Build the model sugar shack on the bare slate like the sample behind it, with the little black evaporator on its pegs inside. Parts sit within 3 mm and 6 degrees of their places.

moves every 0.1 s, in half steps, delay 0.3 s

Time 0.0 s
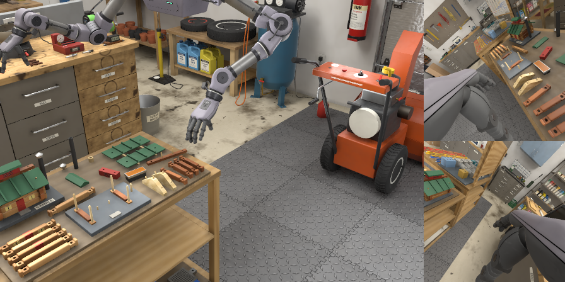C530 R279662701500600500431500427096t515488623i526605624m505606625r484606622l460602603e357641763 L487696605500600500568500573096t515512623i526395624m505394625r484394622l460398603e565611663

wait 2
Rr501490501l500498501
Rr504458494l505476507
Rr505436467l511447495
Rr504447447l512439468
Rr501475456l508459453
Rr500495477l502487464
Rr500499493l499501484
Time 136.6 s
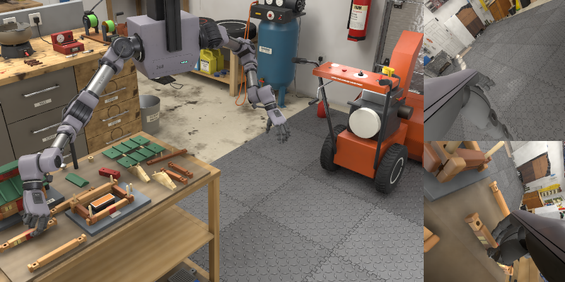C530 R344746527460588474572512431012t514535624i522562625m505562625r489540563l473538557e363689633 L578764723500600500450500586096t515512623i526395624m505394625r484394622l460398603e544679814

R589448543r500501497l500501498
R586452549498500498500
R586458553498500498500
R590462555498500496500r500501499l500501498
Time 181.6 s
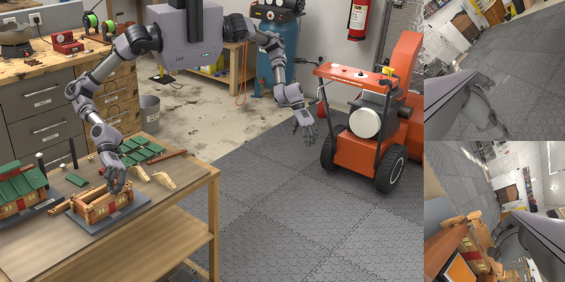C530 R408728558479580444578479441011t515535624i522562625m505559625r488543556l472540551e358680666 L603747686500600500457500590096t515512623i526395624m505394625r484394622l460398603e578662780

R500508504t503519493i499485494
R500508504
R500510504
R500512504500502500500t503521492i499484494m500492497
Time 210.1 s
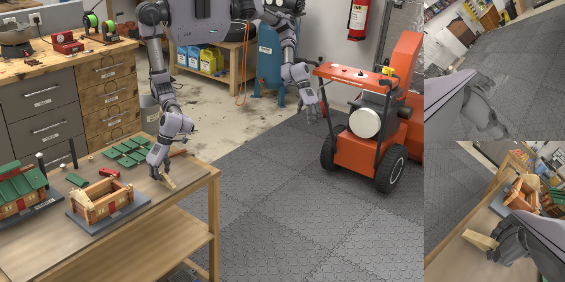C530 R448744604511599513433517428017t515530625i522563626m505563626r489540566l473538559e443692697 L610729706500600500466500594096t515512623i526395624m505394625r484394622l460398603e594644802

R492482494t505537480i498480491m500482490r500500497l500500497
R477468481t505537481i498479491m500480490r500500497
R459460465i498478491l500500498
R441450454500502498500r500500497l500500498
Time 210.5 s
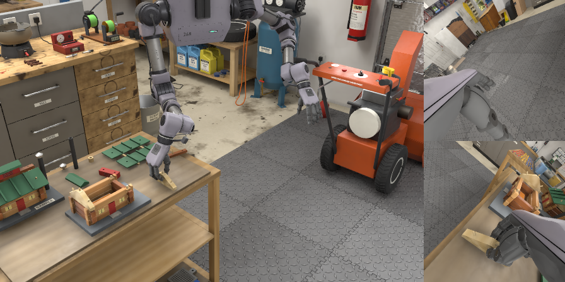C530 R448743604511599513433517428013t515534624i522562625m505561625r489540564l473538558e443692697 L610729707500600500466500594096t515512623i526395624m505394625r484394622l460398603e594644802

R430440448r500500497l500500498
R426434450500500500500
R426432452r500501497l500501498
R426438452
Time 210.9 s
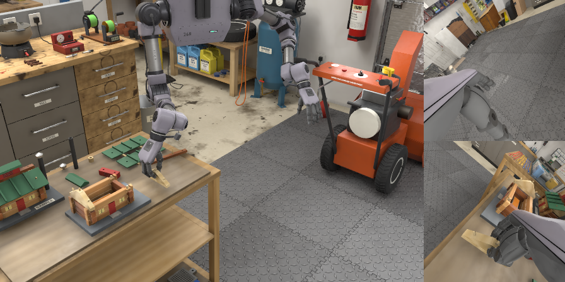C530 R440735598512598513433517428012t515535624i522561625m505561625r489540561l473538555e436691690 L610729707500600500466500594096t515512623i526395624m505394625r484394622l460398603e594643802

R426452448
R430468450r500501499l500501498
R443482458
R459494467
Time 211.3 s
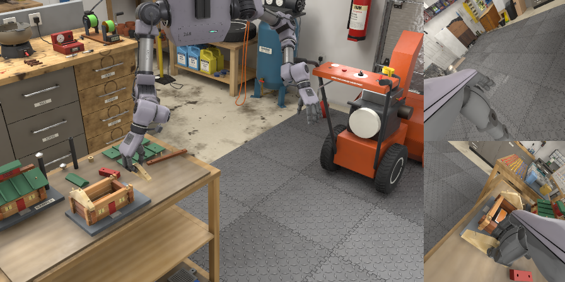C530 R425722588512598512433517428012t515535624i522561625m505561625r488541557l473539553e423687679 L610729707500600500466500594096t515512623i526395624m505394625r484394622l460398603e594643802

R473506479
R488510488
R496508496
hold
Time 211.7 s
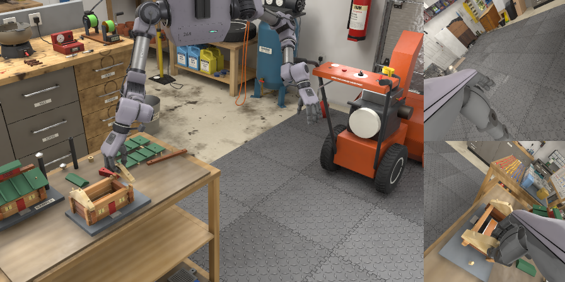C530 R413717579512598513433518428012t515535624i522561625m505561625r488542556l472540551e413682670 L610729706500600500466500594096t515512623i526395624m505394625r484394622l460398603e594643802

hold
hold
R500502502496500504500
R500502502492498506500
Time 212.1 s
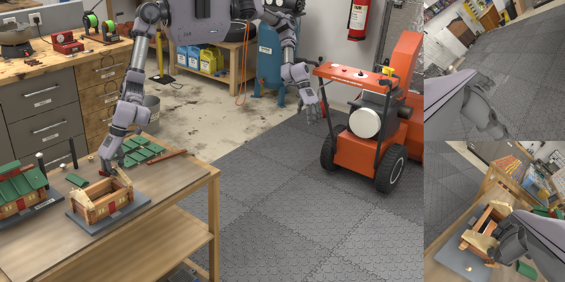C530 R410719577512598513433518428012t515535624i522561625m505561625r488542556l472540551e413681669 L610729706500600500466500594096t515512623i526395624m505394625r484394622l460398603e594644802

R502504504492498506500
R502502502492498506500
R502502502492498506500
R500504502492498506500
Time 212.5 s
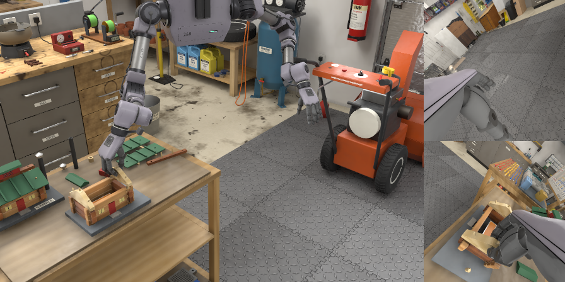C530 R410719577509599509433513427012t515535624i522561625m505561625r488542556l472540551e413682671 L610729707500600500466500594096t515512623i526395624m505394625r484394622l460398603e594644802

R500508502494500504500
R500508500
R500508500
R500508502t506536482r500501499
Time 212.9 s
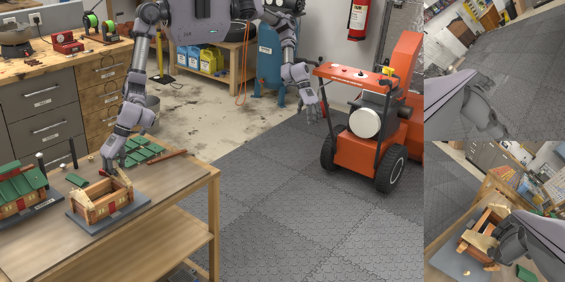C530 R410720577505600504433506426012t515535624i522561625m505561625r488542556l472540551e414684674 L610729707500600500466500594096t515512623i526395624m505394625r484394622l460398603e594644802

R500508502
R500506502
R500508500
R500510500
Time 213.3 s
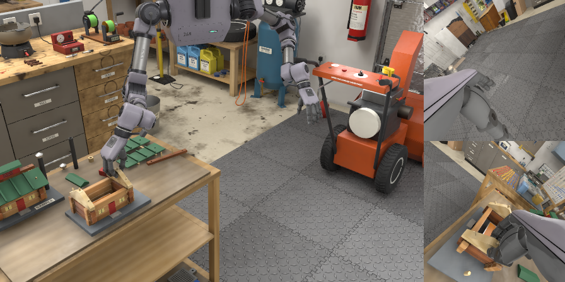C530 R410721577504600503433505426012t515534624i522561625m505561625r488543556l472540551e414685675 L610729706500600500466500594096t515512623i526395624m505394625r484394622l460398603e594644802

R500508500
R500506500
hold
hold
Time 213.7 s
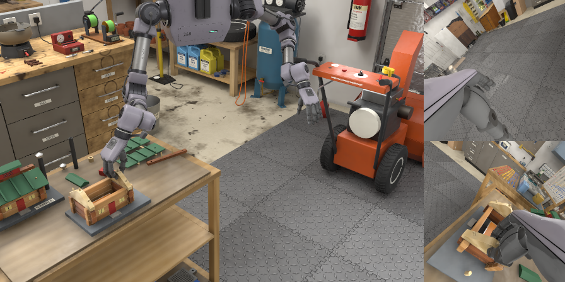C530 R410723577504600503433505426012t515534624i522561625m505561625r488543555l472540551e415685675 L610729706500600500466500594096t515512623i526395624m505394625r484394622l460398603e594644802

Rt505528488i499483494m500485493
Rt501510497i500494498m500495498
Rt500499500i500501500m500501500
hold
Ri500501500m500501500
Rt500500499i500501500
Rt500498500i500503500m500502500
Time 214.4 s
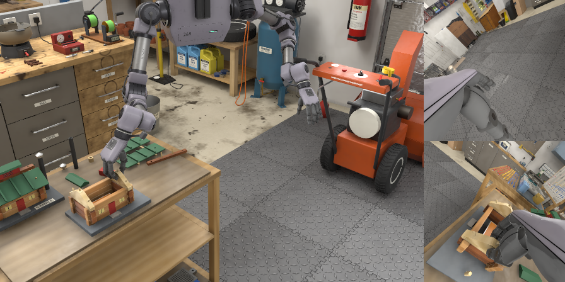C530 R410723577504600503433505426014t515533624i522562626m505562625r488543555l472540551e415685675 L610729706500600500466500594096t515512623i526395624m505394625r484394622l460398603e594644802

Rt500494500i500505500m500505500r500499503l500499502
Rm500506499r500497506l500499504
Rt500497501i500501500m500503500r500498507l500499504
R500496500m500499500r500498506l500499505
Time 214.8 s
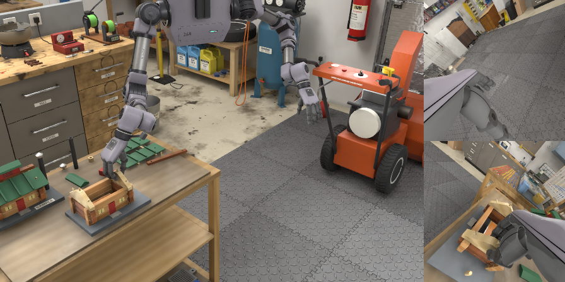C530 R410724577504600503433505426017t515531624i522564626m505564626r488543555l472540551e415685675 L610729706500600500466500594096t515512623i526395624m505394625r484394622l460398603e594644802

R500480500m500498500r500499505l500499504
R500464500l500499504
R502454502500498500500r500500502
R506452506500492500500
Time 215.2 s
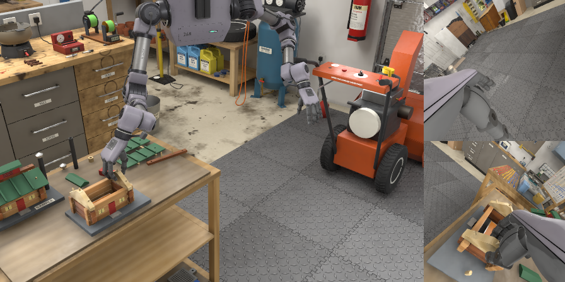C530 R410724577504600503433505426026t515527625i522567626m505568625r489541562l473538555e415685675 L610729706500600500466500594096t515512623i526395624m505394625r484394622l460398603e594644802

R517452517500484500500
R529454533500474500500
R542462553500468500500
R550472568500464500500
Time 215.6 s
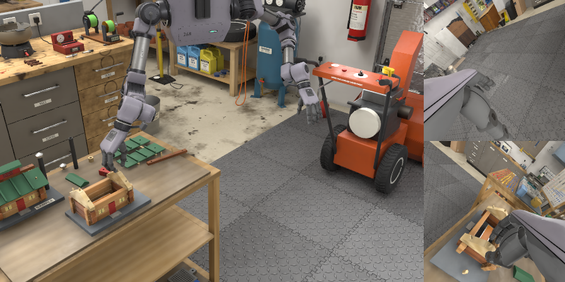C530 R411714578504600503436505424025t515527625i522567626m505567625r489540566l473538559e413684675 L610729706500600500466500594096t515512623i526395624m505394625r484394622l460398603e594644802

R555486578500464498500
R557500584500464498500
R553516586500464500500
R551528588500464500500
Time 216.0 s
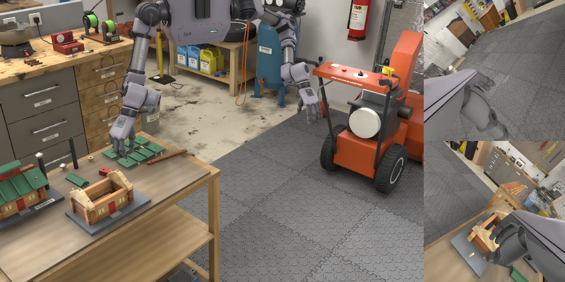C530 R421706590503600503456504410025t515527625i522567626m505567625r489540566l473538559e411687683 L610729706500600500466500594096t515512623i526395624m505394625r484394622l460398603e594644802

R549538589500466500500
R545542587500466498500
R543548587500466498500
R539554587498466500500
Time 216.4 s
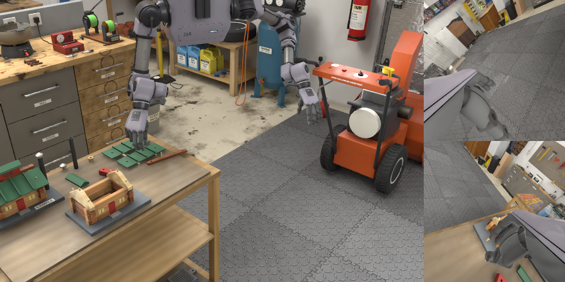C530 R430709607502600503478504403025t515527625i522567626m505567625r489540566l473538559e415692701 L610729706500600500466500594096t515512623i526395624m505394625r484394622l460398603e594644802

R537558585498464500500
R535562583498464498500
R529562579498464498500
R524564577498464500500
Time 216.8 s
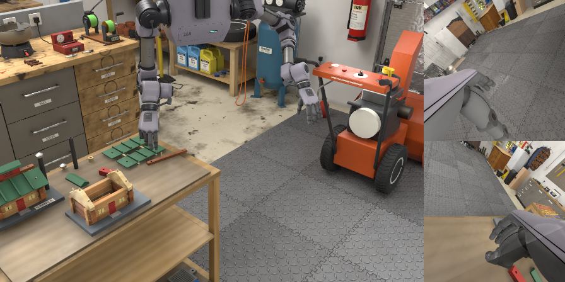C530 R440720627501600502505502400025t515527625i522567626m505567625r489540566l473538559e422693724 L610729706500600500466500594096t515512623i526395624m505394625r484394622l460398603e594644802

R518560571498464500500
R514554562498464500500
R508546548500466500500
R503540538500470500500
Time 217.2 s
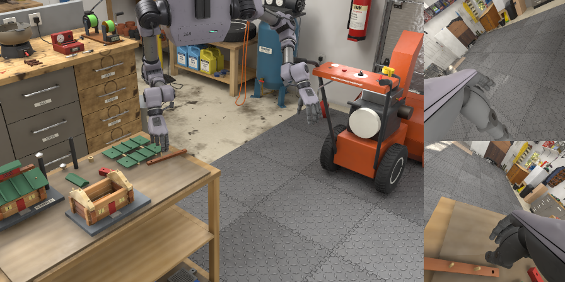C530 R446734644500600501532501405025t515527625i522567626m505567625r489540566l473538559e426687744 L610729707500600500466500594096t515512623i526395624m505394625r484394622l460398603e594644802

R499528522498478498500
R498522510500486498500
R498514504
R502506500500498500500
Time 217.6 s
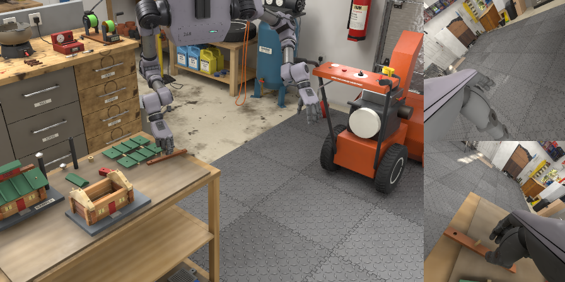C530 R448743654499600500553500415025t515527625i522567626m505567625r489540566l473538559e422683751 L610729706500600500466500594096t515512623i526395624m505394625r484394622l460398603e594644802

hold
R500500500
hold
hold
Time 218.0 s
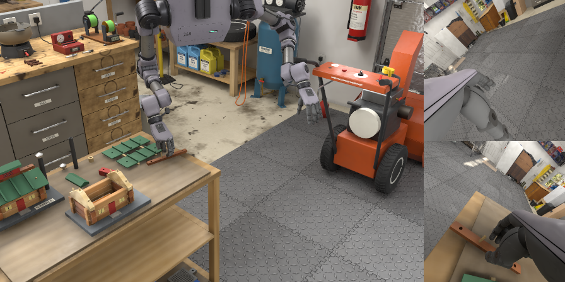C530 R448745654500600500557500418025t515527625i522567626m505567625r489540566l473538559e419683751 L610729706500600500466500594096t515512623i526395624m505394625r484394622l460398603e594644802

R500510498
R500518496500502500500
R500520498
R500518500
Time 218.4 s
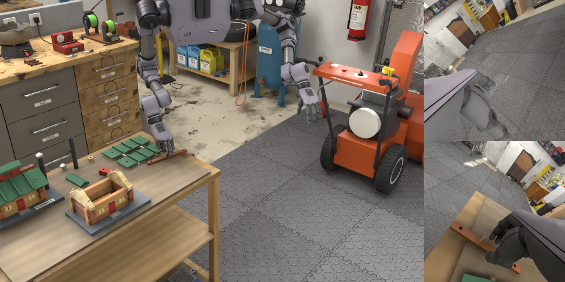C530 R448746654500600500557500418025t515527625i522567626m505567625r489540566l473538559e419683751 L610729706500600500466500594096t515512623i526395624m505394625r484394622l460398603e594644802

R500512500
hold
Rt500500499
Rt500505499i500495499m500497500
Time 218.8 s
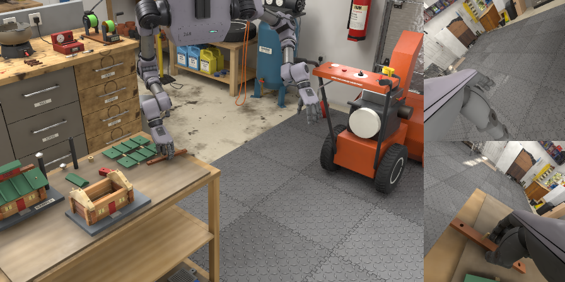C530 R448749654500600500556500417025t515527625i522567626m505567625r489540566l473538559e419684750 L610729706500600500466500594096t515512623i526395624m505394625r484394622l460398603e594644802

Rt500506499i499494499m500495500
Rt500505500i499494500
Rt500504500i500496500m500495500
Rt500499500i500501500m500498500
Rt502514495i500494497m500494497r500500499l500500499
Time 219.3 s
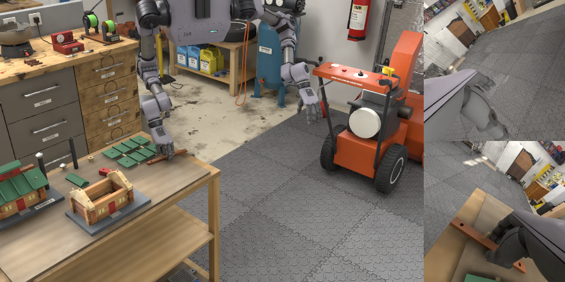C530 R448750654500600500556500417019t515530624i522563625m505564625r489540566l473538559e419684750 L610729706500600500466500594096t515512623i526395624m505394625r484394622l460398603e594644802

Rt503528489i499487495m500488494r500500497l500500497
Rt505536483i499483493m500484491
R498492498t504535483i499482493m500484492r500500497
R496480492t505535482i498480492m500482491r500500497l500500498
